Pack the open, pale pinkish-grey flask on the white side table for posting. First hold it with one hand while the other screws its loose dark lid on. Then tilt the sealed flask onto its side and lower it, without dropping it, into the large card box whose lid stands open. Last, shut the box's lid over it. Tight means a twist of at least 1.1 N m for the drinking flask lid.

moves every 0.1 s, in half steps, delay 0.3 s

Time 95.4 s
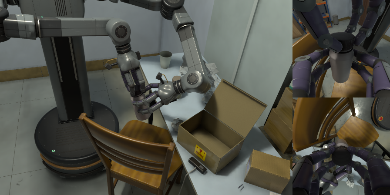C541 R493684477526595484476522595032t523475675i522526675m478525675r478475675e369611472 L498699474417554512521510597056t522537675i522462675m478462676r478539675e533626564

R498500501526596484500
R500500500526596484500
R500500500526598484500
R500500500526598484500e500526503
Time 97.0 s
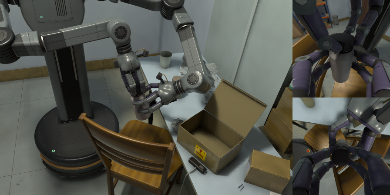C541 R493684476525596485526478406032t523475675i522526675m478525675r478475675e369634475 L498699474417554512521510597056t522537675i522462675m478462676r478539675e533626564

Ri501466485m501466485r501532486
Ri501466485m501466485r501532486
R498500501507522495500i501466485m501466485r501532486
R500500500515558490500i501466485m501466485r501532486e502518506
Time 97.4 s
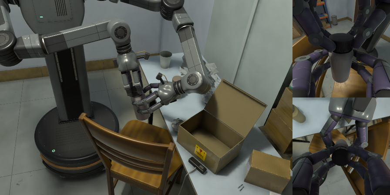C541 R493684476525596484500484401032t522474675i522526675m478526675r478476675e370638476 L498699474417554514523510597056t522537675i522461676m478461676r478538675e533626563

R500500500516568488500i501466485m501466485r501532486
R500500500510542493500i501466485m501466485r501532486 Lt500477494i500538488m500539487r500465489
Ri501466485m501466485r501531486
Ri501466485m501465485r501531486 Li500537487m500540485r500468490
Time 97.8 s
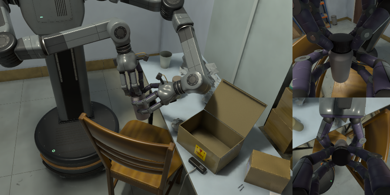C541 R493685476526595484476491403032t522474675i522526675m478526675r478476675e370640477 L498699474417554515523509597056t522536675i522461676m478461676r478537674e533626562

hold
R498500501506514498500
R498500501509528496500 Li500538487m500540486r500468491
R497502502508532494500
R497502502505522497500
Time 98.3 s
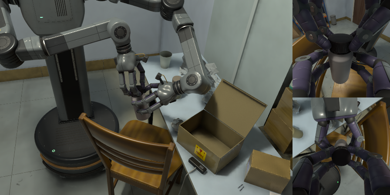C541 R493684476526595484467493406032t522474675i522526675m478526675r478476675e370641478 L498699474418555516524509597056t522536675i522461677m478460677r478536673e533626562

hold
hold
R496500501500498503500
R496500501498490504500t500519493i501474490m501473490r501524491
